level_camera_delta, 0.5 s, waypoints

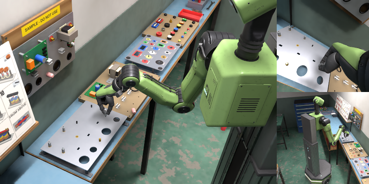R -62 936 1008, 4 99 -9, -88 8 46, 0, tips 15 34 125, 16 54 126, 6 44 68, -10 41 61. Base. Camera 1011, 5 63 77, 100 -8 0

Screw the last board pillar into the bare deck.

R436502441508452504499t501506498i501493498m500500500r500500500
